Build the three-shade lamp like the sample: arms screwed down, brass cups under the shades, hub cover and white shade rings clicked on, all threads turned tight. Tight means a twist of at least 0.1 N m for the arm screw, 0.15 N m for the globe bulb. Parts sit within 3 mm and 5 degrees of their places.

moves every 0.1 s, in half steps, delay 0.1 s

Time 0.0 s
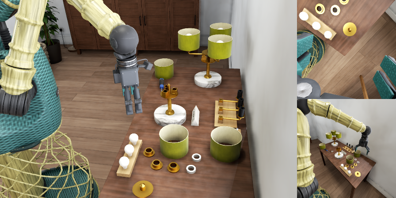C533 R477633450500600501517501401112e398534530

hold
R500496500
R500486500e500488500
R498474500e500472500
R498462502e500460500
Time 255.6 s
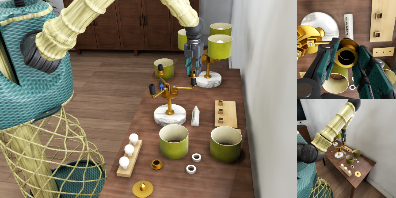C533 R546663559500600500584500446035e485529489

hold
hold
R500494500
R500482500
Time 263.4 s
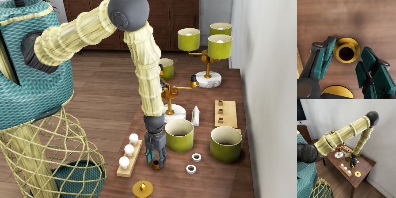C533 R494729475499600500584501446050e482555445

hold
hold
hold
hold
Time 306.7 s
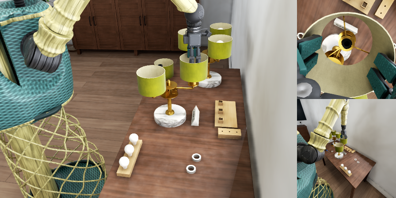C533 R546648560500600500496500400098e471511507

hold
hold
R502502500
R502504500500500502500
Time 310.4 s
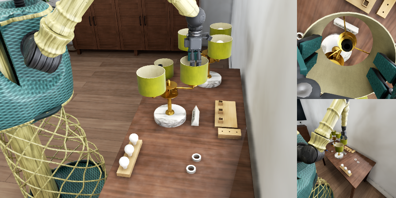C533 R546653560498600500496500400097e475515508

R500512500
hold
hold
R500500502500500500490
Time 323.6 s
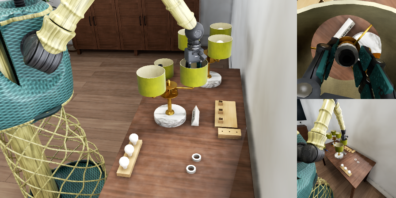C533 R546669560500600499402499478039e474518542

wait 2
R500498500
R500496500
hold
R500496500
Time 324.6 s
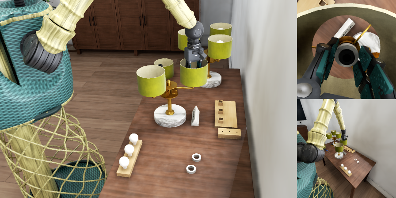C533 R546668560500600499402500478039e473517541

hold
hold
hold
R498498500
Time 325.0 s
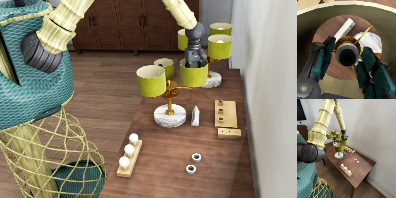C533 R546669560500600499402500478050e473518542

R500488500
R500480500502500500480
R500482500
hold
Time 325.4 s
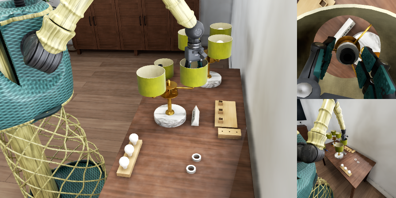C533 R546667560500600500402500478048e472516541

hold
R500502500
R498512500
R498522500
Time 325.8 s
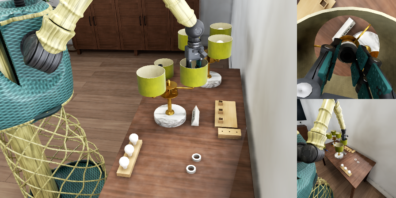C533 R546666560500600500402500478030e472516540

R500526500e514514500
R500532500e516518500
R500534500e514518502
R500528500e512514502
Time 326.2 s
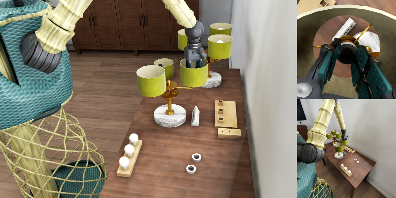C533 R546667560500600500402500478030e473517540

R498512500500500500497e502502500
R500494500500500500520e492492498
R500490500e494494500
Re496496500
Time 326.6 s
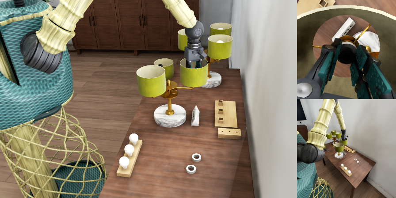C533 R546667560500600500402500478030e473516540

hold
R498502500
R500512500
R500522500
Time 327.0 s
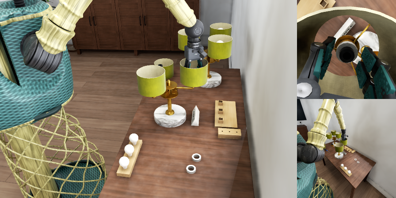C533 R546666560500600500402500478050e472516540

R500518502
hold
hold
R498498500500500500478
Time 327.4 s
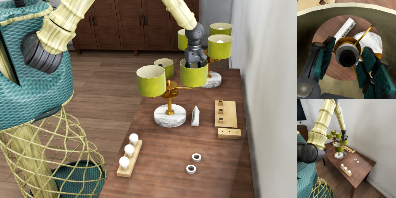C533 R546670560500600500402500478050e474518540

hold
hold
hold
hold
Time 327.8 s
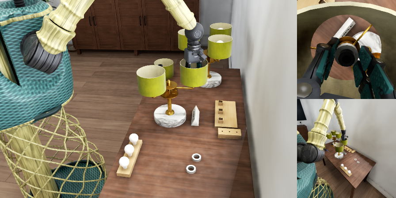C533 R546669560500600500402500478039e474518540

R502498500
R502496500
hold
hold
R502496500500500500511
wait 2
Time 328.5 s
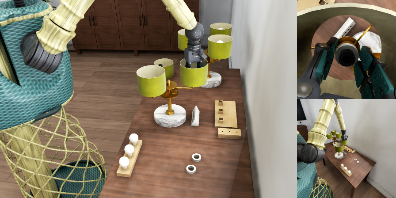C533 R546669560500600500402500478049e474518540

hold
R498492502
R498476502
R500448500
R500418500e458458486
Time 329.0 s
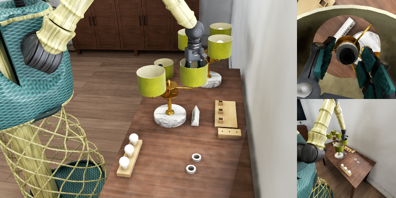C533 R546667560500600500402500478050e472516540

R498404504e450454484
R496404510500498500500e450456488
R494420530498490500500e458466498
R488444556498478500500e470480510
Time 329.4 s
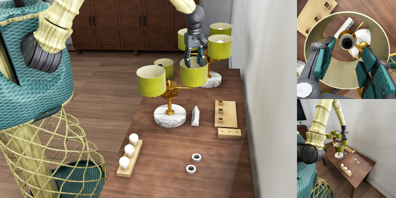C533 R546648561500600501403500478050e462507537

R482472580500470502520
R478490596500464502500
R476506604500460500500
R476518606500460500500
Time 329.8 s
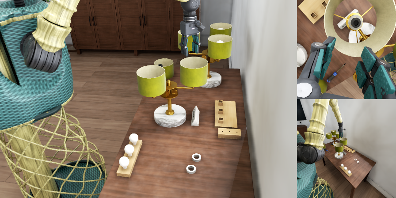C533 R542640576500600500409500458050e458505541

R476526604502460500500
R476532602502460500500e520526534
R476534602502460500500e520530536
R476534602500460500500e520532542
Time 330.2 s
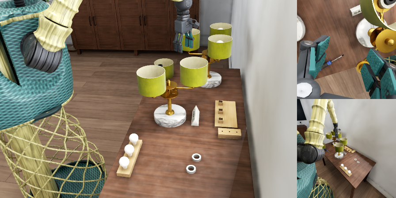C533 R537645599500600500426500433070e460509550

R476534604500460500500
R476534604502462500500
R476534602502462500500
R476532602502460500500
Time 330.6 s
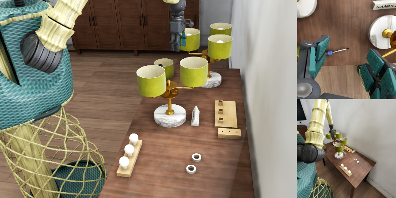C533 R532652621500600499449499414070e464517561

R474534602502460500500
R474536604500460500500
R476534602500462500500e516552550
R476534602502462500500
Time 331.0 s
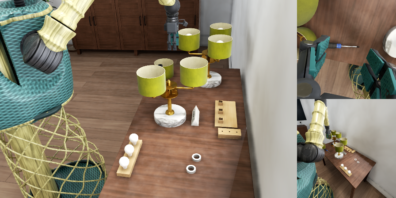C533 R526660644500600499477499403070e466526573

R476534600502460500500
R476536600502460500500
R476544598502462500500
R478554590502466500500
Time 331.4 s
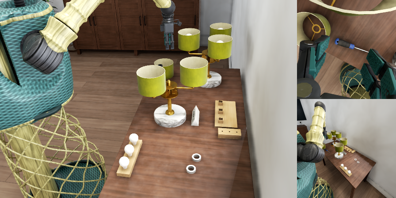C533 R521667666500600499507499400070e469539584

R482566582500470498500
R482576574502472498500
R480582570502474500500e510590546
R484580566502474500500e512594540
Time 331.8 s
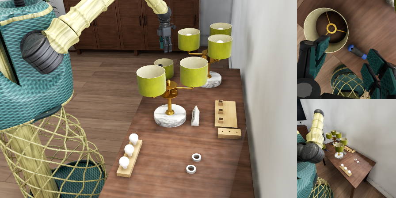C533 R517681684500600499530499405070e470556597

R488568554502478500500e516586526
R490548540502486498500e516564514
R496526522500492498500e506536506
R498510508
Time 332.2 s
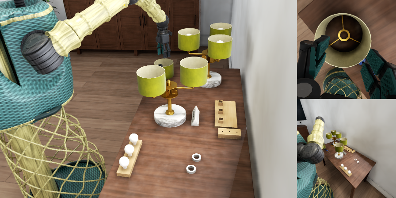C533 R514695696500600499545500411070e473574603

hold
hold
hold
hold
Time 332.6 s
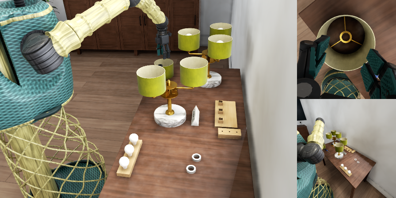C533 R514697697500600499546499411070e473576604

hold
R500498498
hold
hold
R500500500
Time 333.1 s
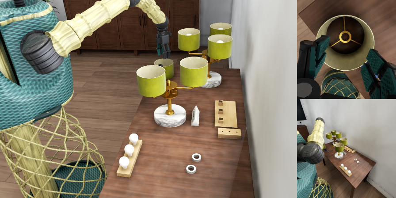C533 R514696697500600500546500411070e473575603

hold
R500502500
R500512500
R498528502
R496548502502500500500
R496562502
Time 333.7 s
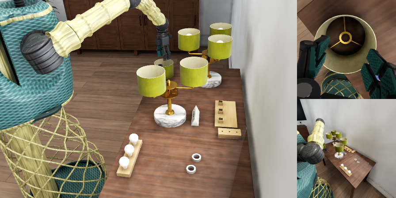C533 R514701697500600500546500411070e473578604

R498562502
R498552502
R498536500e508532502
R500522500e508522498
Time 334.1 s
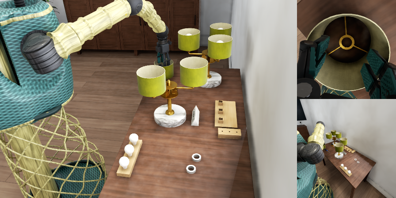C533 R513713697500600500546500411070e473587606

Re508510494
R498502500
hold
hold
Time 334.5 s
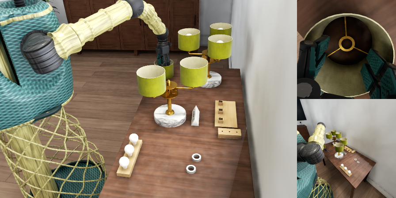C533 R513715697500600500546500411070e475590605

R500498500500500500531
hold
R500500500
hold
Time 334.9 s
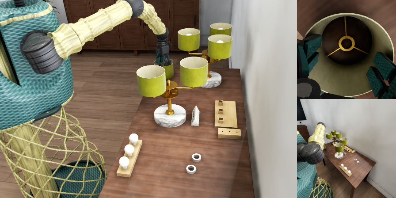C533 R513715697500600500546500411097e475590605

R500498500
R500492500
R500482500
R500468498
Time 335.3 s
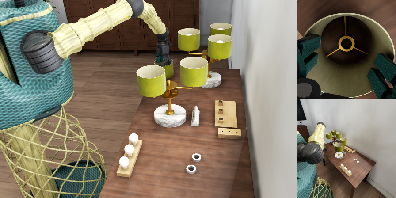C533 R513714697500600500546500411098e475589605

R500456498
R500458500
R500472500
R500486502
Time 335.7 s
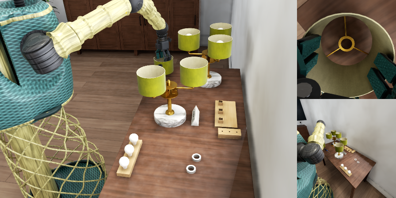C533 R513706697500600500546500411098e474583604

hold
hold
hold
R498488486500496500500
R498474468500492500500
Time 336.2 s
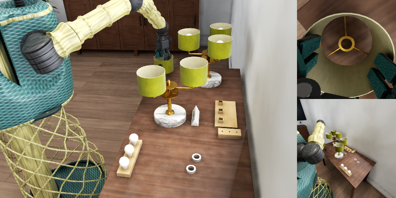C533 R513705697500600500546500411098e474582604

R498454444500488500500
R496440426500482500500
R496430416500480502500
R494428412498478502500e520410422
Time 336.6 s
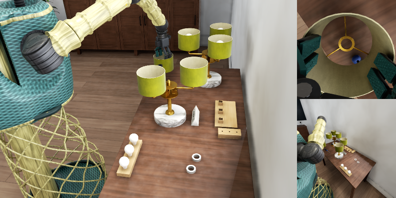C533 R513697687501600501554500416098e477568596

R494428410498478502500
R494428412498478502500
R496426412498478500500
R494428412498478500500
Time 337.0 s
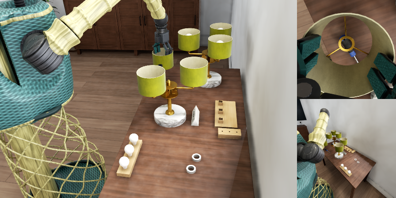C533 R512682668500600501567500426098e480549579

R494428410498478502500e508434406
R496428410498478502500e508440400
R498428410498478502500
R494428412498478502500
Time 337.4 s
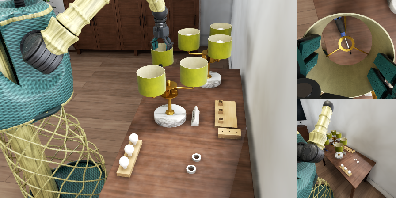C533 R511666649501600500578500438098e480533560

R492428414498480502500
R494430412498480502500
R496436408498478500500e492462392
R496444408500476500500
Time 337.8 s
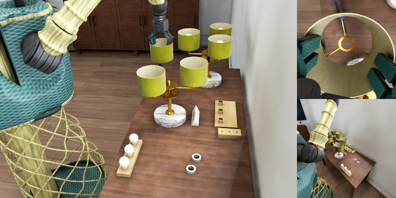C533 R509651630500600500587500451098e478522538

R494462412500478502500
R494480418498480502500
R496498442498486500500
R500506468498492500500
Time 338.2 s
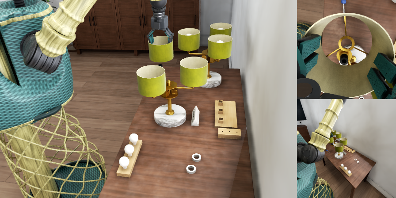C533 R508643611500600501594500466098e477517517

R500506488
hold
hold
hold
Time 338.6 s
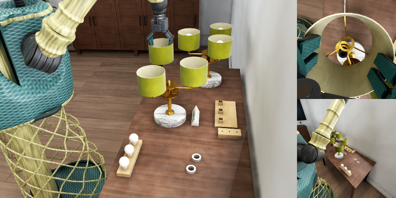C533 R508644606500600500595500470098e477516513

R496502488
R492504476
R488506464
R488510458e498500464
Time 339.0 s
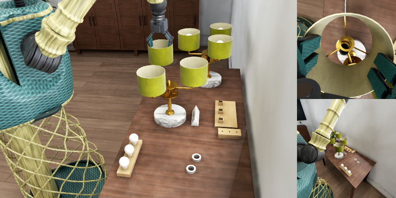C533 R507644603500600500595500470098e476516512

R490510468e502502472
R496508484e502502488
R498506496e502500500
R498506502e502502504
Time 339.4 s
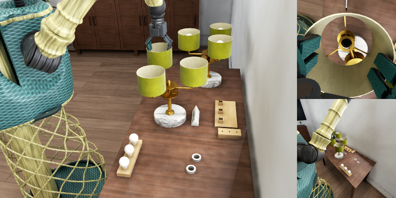C533 R505647597500600500595500469098e476516506

R498510502
R500514500
R500510500
hold
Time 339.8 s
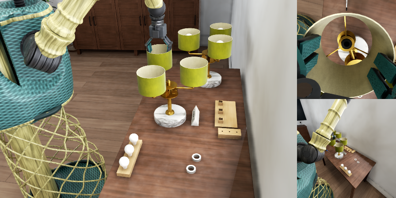C533 R505649597500600500595500470098e477517507

hold
hold
R500500500
R500504500
R500510500
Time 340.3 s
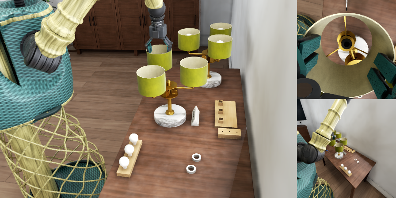C533 R505649597500600500595500469098e477517508

R498516500
R498520500
R498518500
R500512500
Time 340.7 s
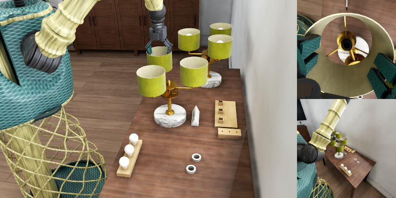C533 R505652597500600500595500469098e478518509

hold
R498500500
hold
hold
hold
